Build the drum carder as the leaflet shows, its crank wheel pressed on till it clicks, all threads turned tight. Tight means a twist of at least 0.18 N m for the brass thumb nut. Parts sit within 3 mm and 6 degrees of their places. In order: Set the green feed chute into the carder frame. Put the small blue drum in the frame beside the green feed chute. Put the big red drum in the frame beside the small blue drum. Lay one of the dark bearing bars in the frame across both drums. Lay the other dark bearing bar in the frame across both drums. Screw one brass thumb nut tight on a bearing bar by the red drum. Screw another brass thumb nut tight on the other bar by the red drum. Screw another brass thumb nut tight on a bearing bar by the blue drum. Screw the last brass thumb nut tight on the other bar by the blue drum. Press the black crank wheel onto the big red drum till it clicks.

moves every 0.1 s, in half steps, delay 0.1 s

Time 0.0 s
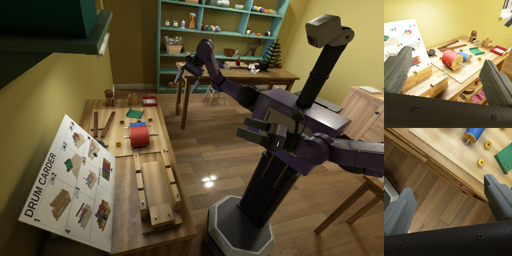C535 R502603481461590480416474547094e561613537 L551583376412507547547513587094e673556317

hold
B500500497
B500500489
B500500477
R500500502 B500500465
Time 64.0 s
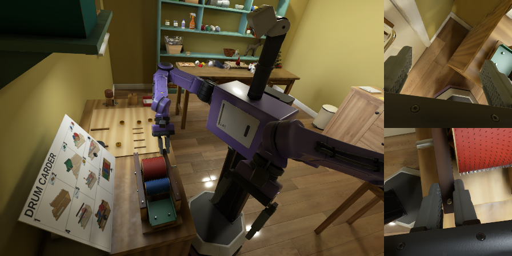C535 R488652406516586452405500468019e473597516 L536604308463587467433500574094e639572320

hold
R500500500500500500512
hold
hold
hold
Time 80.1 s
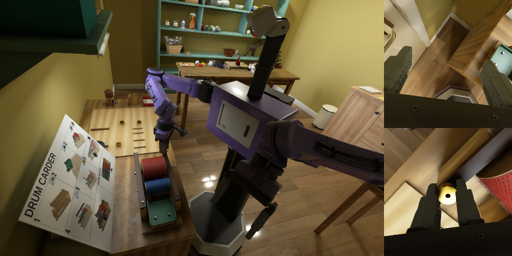C535 R487651409501600500463500407024e462597490 L536604308463587467433500574094e639572320

R500500500500630500500
R500500500500630500500
R500500500502630500500
R500500500502630500500
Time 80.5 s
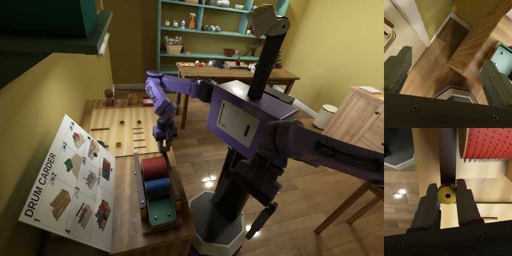C535 R487651409501600500408500462024e462601490 L536604308463587467433500574094e639571320

R500500498502630500500e498522498
R500500498500630500500
R500500498500630502500
R500500498502630502500
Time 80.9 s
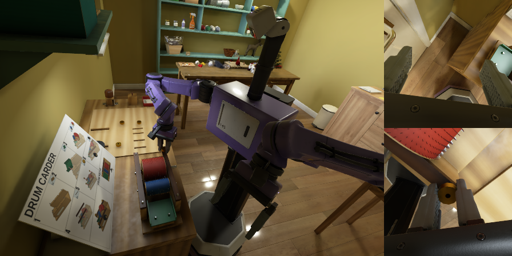C535 R487651409501600500408501540024e462604489 L536604308463587467433500574094e639573320

R500500500502630500500e502524494
R500500500500630500500
R500500500500630500500
R500500498500630500500
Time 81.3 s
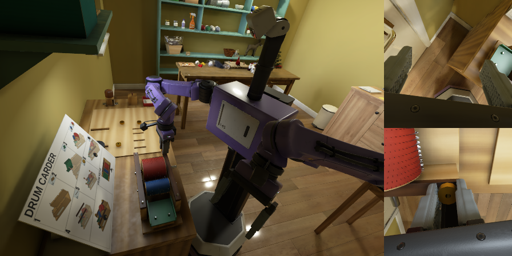C535 R487651409500600500464500593024e462608489 L536604308463587467433500574094e639572320

R500500498500630500500e504528490
R500500498502630500500
R500500498502630500500
R500500498500630500500
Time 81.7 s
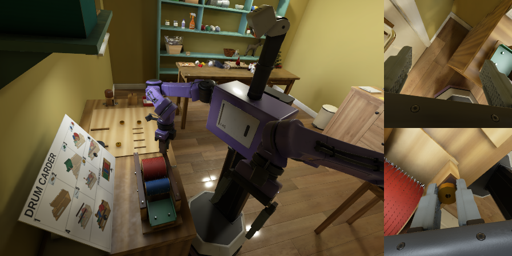C535 R487651409500600500542500591024e463613488 L536604308463587467433500574094e639572320

R500500498500630500500
R500500498500622500500e506534492
R500500498500586500500
R500500498500544500500
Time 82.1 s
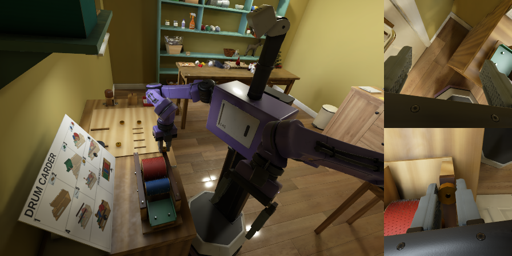C535 R487651409500600500594500534024e463618487 L536604308463587467433500574094e639572320

hold
hold
hold
R500500498500456500510
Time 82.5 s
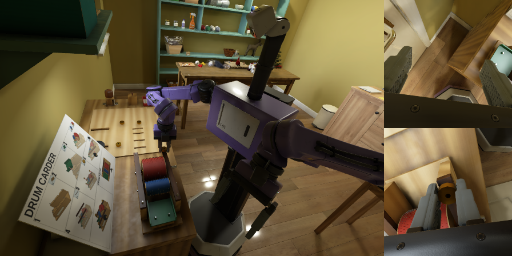C535 R487651409500600500599500515024e464620486 L536604308463587467433500574094e639572320

R500500498500412500500
R500500500500380500500
R500498502500372500500
R500498502500372500500
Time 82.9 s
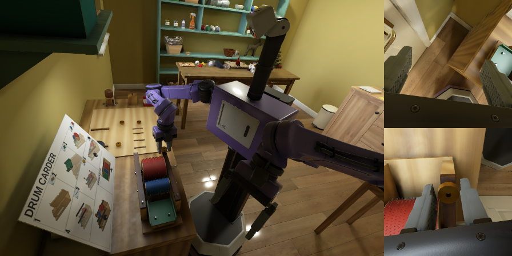C535 R486651409500600500585500553034e463616487 L536604308463587467433500574094e639572320

R500498500500372498500
R500500500500374498500e498480504
R500500500498374498500
R500500500498374500500
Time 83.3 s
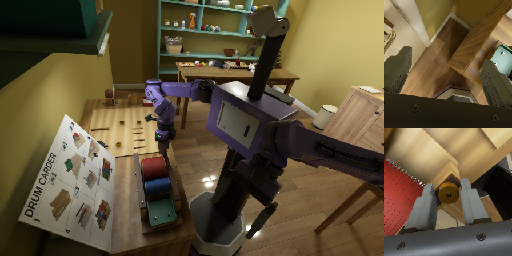C535 R486651409500600501522499598034e462611488 L536604308463587467433500574094e639572320

R500500500498372500500
R500500500500372500500
R500500500500372500500
R500500500500372500500e498482506
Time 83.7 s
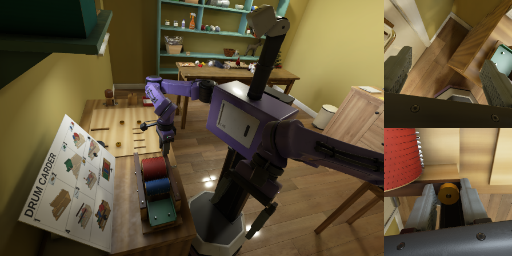C535 R486651409500600500446500584034e462607488 L536604308463587467433500574094e639572320

R500498502498374500500
R500500502500374500500
R500498500500374500500
R500500500500372500500
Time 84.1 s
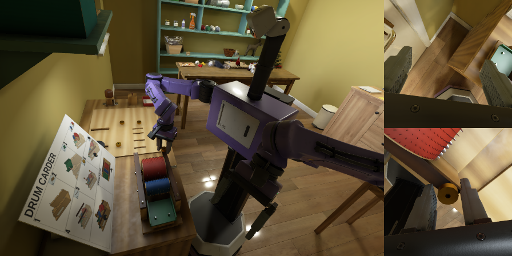C535 R486651409500600500402500522034e462603489 L536604308463587467433500574094e639572320

R500500500500372498500e500488502
R500500500500372498500
R500500500500372498500
R500500500498372500500
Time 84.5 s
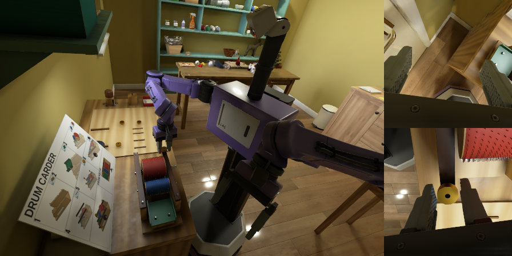C535 R486651409500600500416501447034e462600489 L536604308463587467433500574094e639572320

R500500500498372500500
R500498500500374500500
R500498500500380500500e500490502
R500500500500416500500
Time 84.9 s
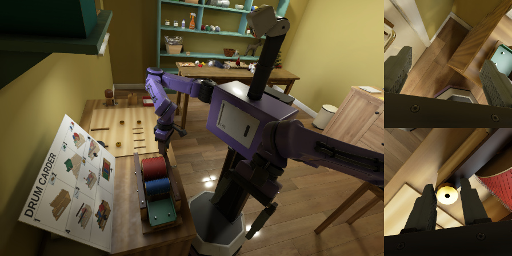C535 R486651409500600500478500402034e462596490 L536604308463587467433500574094e639572320

R500500500500464500486
R500500500500532500500
R500500500500584500500
R500500500500616500500
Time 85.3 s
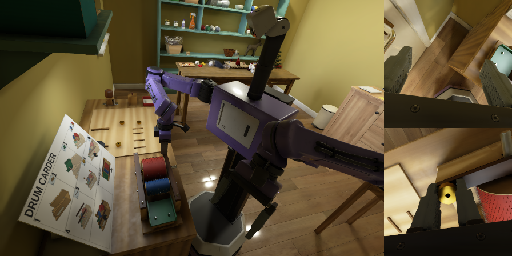C535 R486651409500600500508500400024e462596490 L536604308463587467433500574094e639572320

R500500500500626500500
R500500500500626500495e500520496
R500500498500626500500
R500500498500628500500
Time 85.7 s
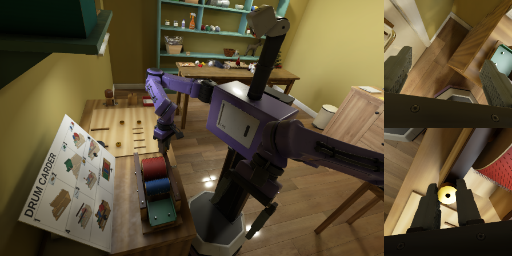C535 R486651409500600500439500421024e462598490 L536604308463587467433500574094e639572320

R500500498500628500500
R500500498500628500500
R500500498502628500500e500522498 Le500498500
R500500498502628500500
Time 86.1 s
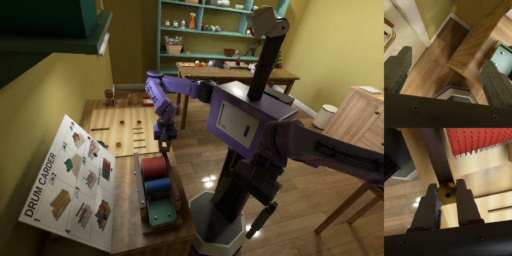C535 R487651409500600500401500487024e462601489 L536604308463587467433500574094e639572320

R500500498500628500500
R500500498500628500500
R498500498500628500500e502526496
R498500498500628500500
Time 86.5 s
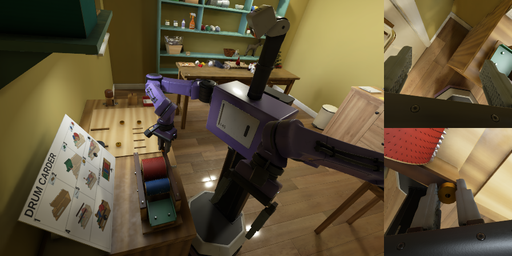C535 R487651409501600500421500561024e462605489 L536604308463587467433500574094e639572320

R498500498500626500500
R498500498500626500500
R498500498502628500500
R498500498502628500500e502528494
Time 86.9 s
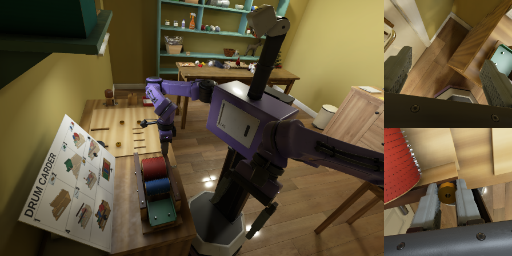C535 R487651409501600500486500599024e462609489 L536604308463587467433500574094e639572320

R498500500502628500500
R498500500502628500500
R498500500502628500500
R498500500502628500500
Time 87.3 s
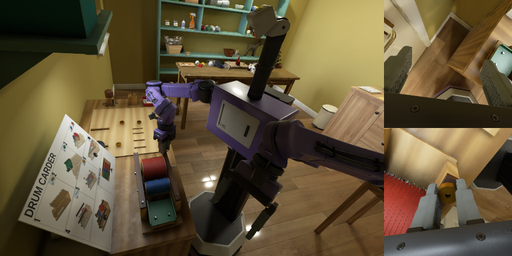C535 R487651409501600500561500580024e463614488 L536604308463587467433500574094e639572320

R500500500500620500500
R500500500500584500500
R500500500500536500510
R500500500500470500500e500498498
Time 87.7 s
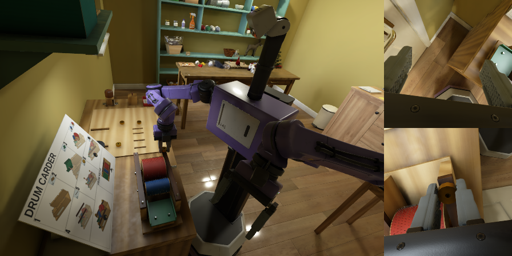C535 R487651409500600500598500521024e464618487 L536604308463587467433500574094e639572320

R500500500500418500500
R500500500500384500500
R500500500500374500500
R500500500500372500500
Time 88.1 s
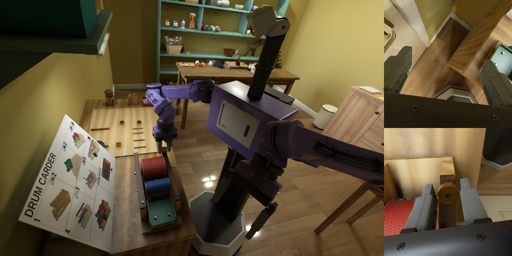C535 R487651409500600500585500553034e463616487 L536604308463587467433500574094e639572320

R500498500498372500500
R500498500498374500500e498478506
R500500500500374500500
R500500500500372500500
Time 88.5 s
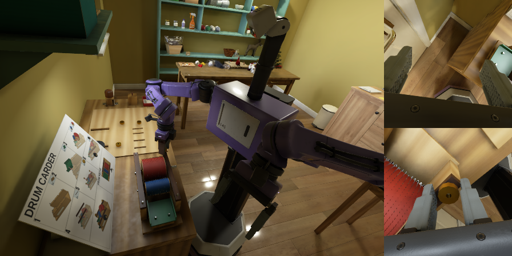C535 R486651409500600500522500598034e462611488 L536604308463587467433500574094e639572320

R500500500500372500500
R500500500500372498500
R500500500500374498500e498482506
R500498500500374500500
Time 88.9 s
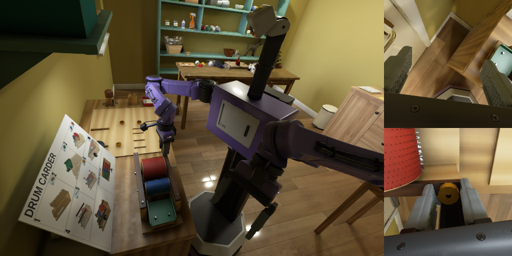C535 R487651409500600500446500584034e462606489 L536604308463587467433500574094e639572320

R500498500498372500500
R500500502498372500500
R500500500500372498500e498482504
R500500500500374500500
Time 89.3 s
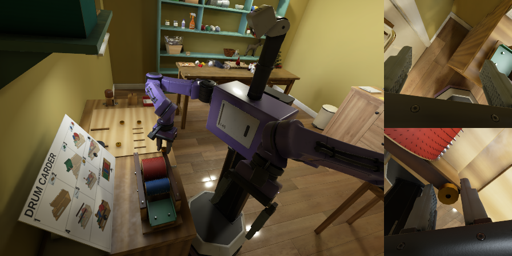C535 R487651409500600500402500522034e462603489 L536604308463587467433500574094e639572320

R500500500500372500500
R500500500498372500500
R500500500500372498500e500488502
R500498500500374500500
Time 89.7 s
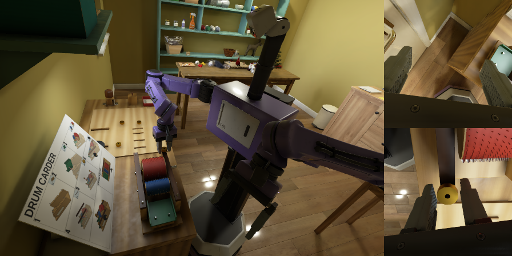C535 R486651409500600500416500446034e462599489 L536604308463587467433500574094e639572320

R500500500500374500500
R500500500500372500500
R500500500500380500500
R500498500500416500500
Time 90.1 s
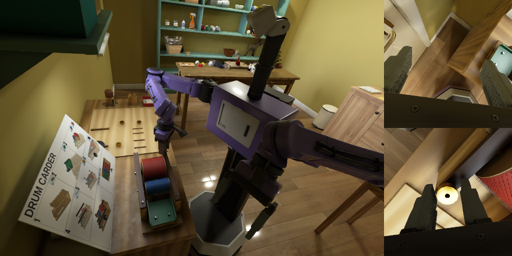C535 R486651409500600500478500402034e462596489 L536604308463587467433500574094e639572320

R500500500500458500500
hold
hold
hold
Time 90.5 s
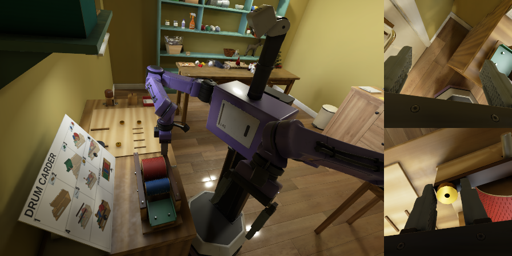C535 R486651409500600500515500401034e462594489 L536604308463587467433500574094e639572320

R500500502500546500486e500512500
R500500502500592500500
R500500500500626500500
R500500500500634500500e498522502
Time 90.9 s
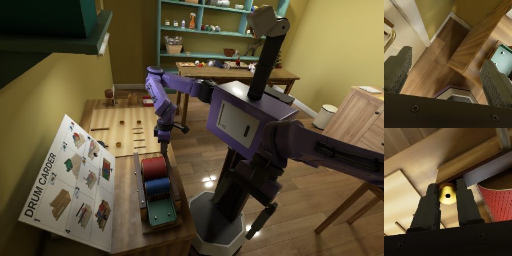C535 R487651409500600500492500400025e462596489 L536604308463587467433500574094e639572320

R500500500500636500500
R500500500500636500494
R500500500500636500500
R500500500500634500500e498520498
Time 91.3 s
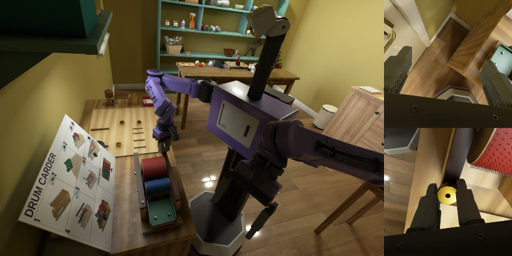C535 R487651409500600500421501439025e462599489 L536604308463587467433500574094e639572320

R500500498500634500500
R500500498500634500500
R500500498500636500500e500522498
R500500498502636500500
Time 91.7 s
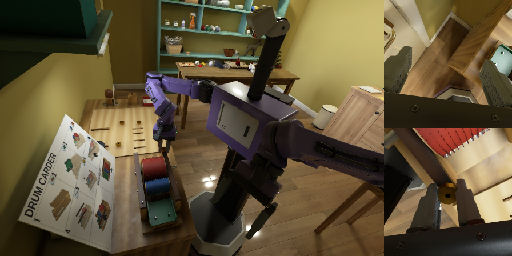C535 R487651409501600500401501517025e462603489 L536604308463587467433500574094e639572320

R500500500502636500500
R500500500502636500500e502526494
R500500500500636502500
R500500500500634502500
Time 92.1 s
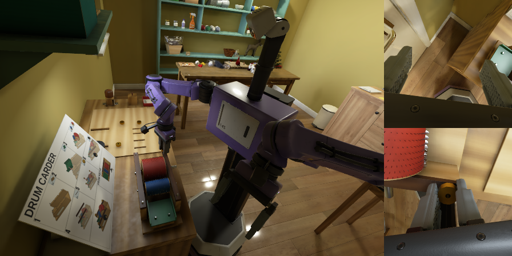C535 R487651409501600500446500584025e462607489 L536604308463587467433500574094e639572320

R500500500500634500500
R500500500500634500500
R500500498500636500500e504532492
R500500498500628500500
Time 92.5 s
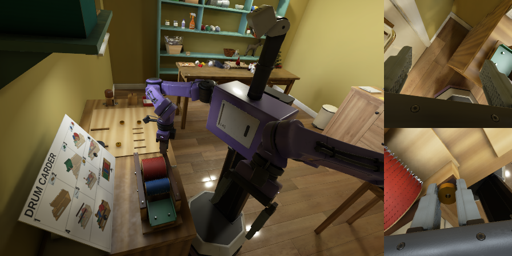C535 R486651409500600500526500597024e463611488 L536604308463587467433500574094e639572320

R500500498500590500500
R500500498500546500500
hold
hold
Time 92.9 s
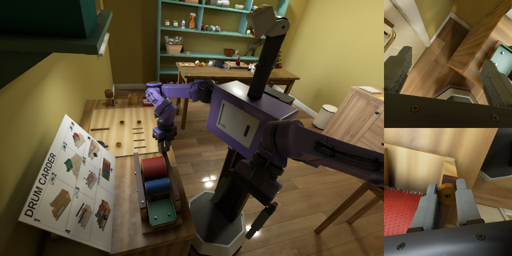C535 R486651409500600500576500565024e463615488 L536604308463587467433500574094e639572320

hold
R500500498500514500492
R500500498500530500500
R500500498500540500500
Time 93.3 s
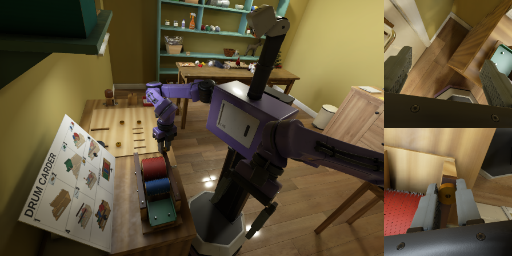C535 R486651409500600500578500563024e463615487 L536604308463587467433500574094e639572320

R500500498500544500500
R500500498500544500500
R500500498500542500500
R500500500500490500500
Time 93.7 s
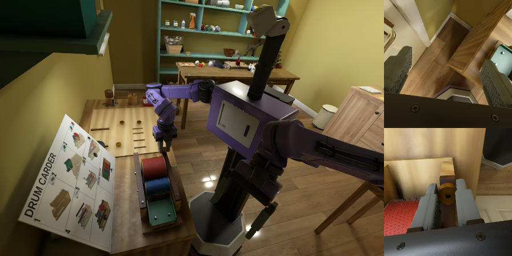C535 R486651409500600500591500542024e463617487 L536604308463587467433500574094e639572320

hold
hold
R500500500
hold
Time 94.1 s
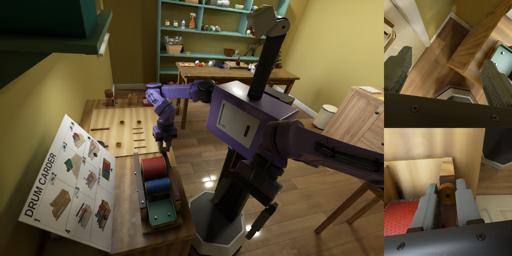C535 R487651409500600500590500544024e463616487 L536604308463587467433500574094e639572320

R500500500500502500500
R500500500500516500500
R500500500500530500500
R500500500500542500500
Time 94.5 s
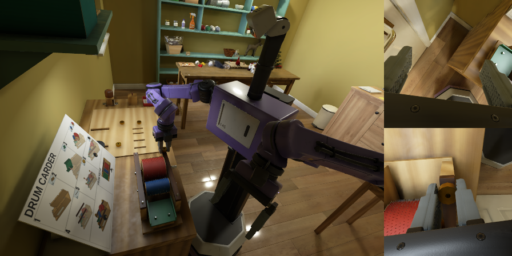C535 R487651409500600500591500541024e463616487 L536604308463587467433500574094e639572320

R500500500500540500500
R500500500500528500500
hold
hold
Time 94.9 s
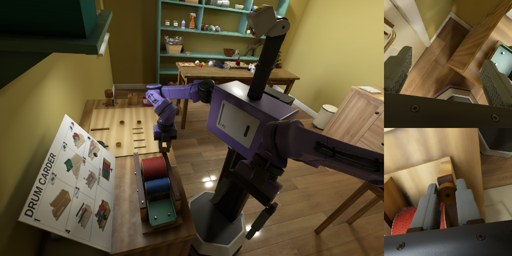C535 R487651409500600500597500523025e463618487 L536604308463587467433500574094e639572320

hold
R500500500500502500511
hold
hold
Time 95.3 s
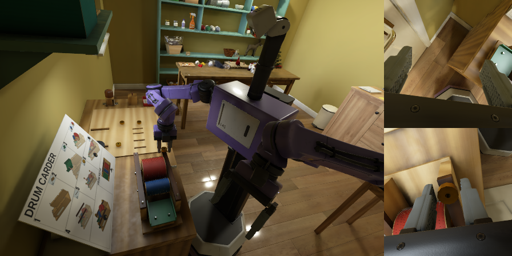C535 R487651409500600500598500522036e464618487 L536604308463587467433500574094e639572320

hold
R500492502
R498470504500498500500
R492456512500492500500
R480456530500478500500
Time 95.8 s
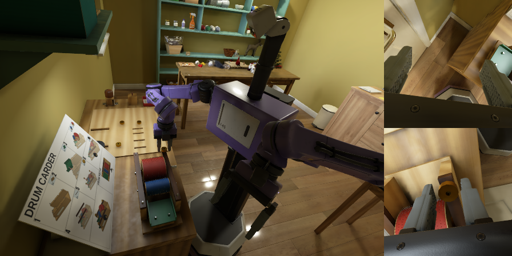C535 R486648410500600500598500522036e463617487 L536604308463587467433500574094e639572320

R468466546500466500500
R459476554500458504500
R453484553500454506503
R446492543498454512500
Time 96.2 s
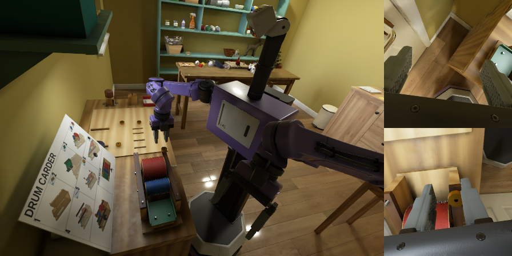C535 R481642417499600500591501541036e464611495 L536604308463587467433500574094e639572320

R442496533496456516500
R442500527496458518500
R442502525496458520500
R440502525496458520500
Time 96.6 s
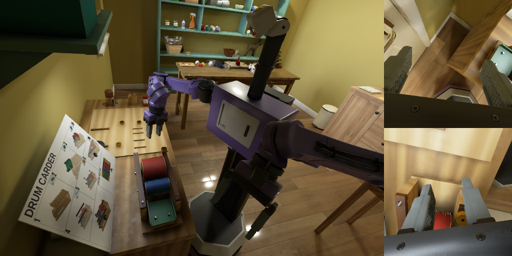C535 R471642424490599496576510564039e468607506 L536604308463587467433500574094e639572320

R440502525496458520500
R444502527498458518500
R448504531500456518500
R452504537502456516500
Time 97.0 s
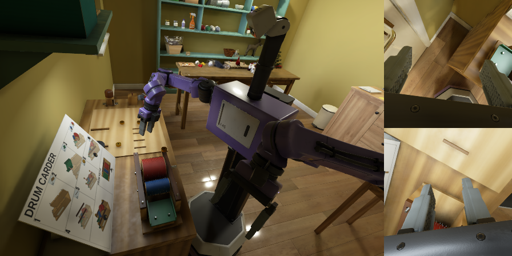C535 R460642428480598491555519582039e472604515 L536604308463587467433500574094e639572320

R456502540504456514500
R460502546508456512500
R465502550512458510500
R469504554514458510500
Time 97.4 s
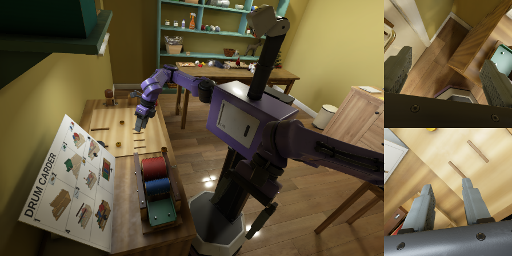C535 R453643436475596488529519594039e479601524 L536604308463587467433500574094e639572320

R473504556516458508500
R477504558516456508500
R477502558516456506500e542476534
R481504558516456502500
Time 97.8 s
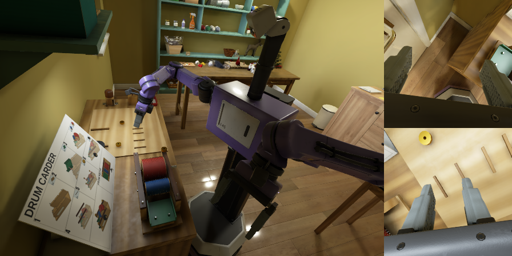C535 R448644446474596490502511599039e486598531 L536604308463587467433500574094e639572320

R483504556516456500500
R487504554514456496500
R491504554512456492500
R495504552512458488500
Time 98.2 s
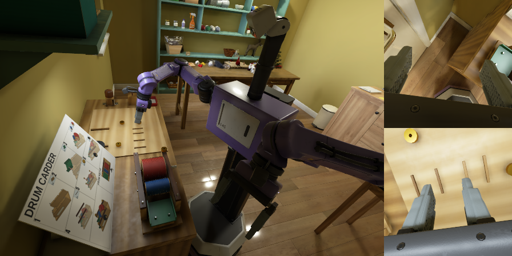C535 R445644456477597492475502597039e493594536 L536604308463587467433500574094e639572320

R497504552512458486500
R499504550512458484500
R499504550512456484500e516484508
R499506550512456484500e514480506
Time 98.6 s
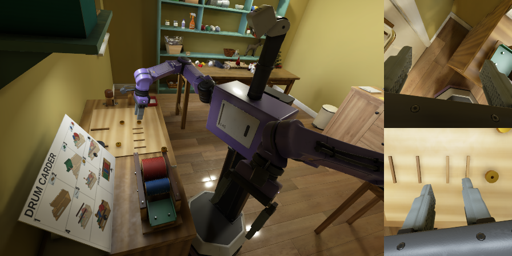C535 R445645465488599494451499587039e498592538 L536604308463587467433500574094e639572320

R499510550510456486500
R495518550510456488500
R489528550508456490500
R483540548506454494500
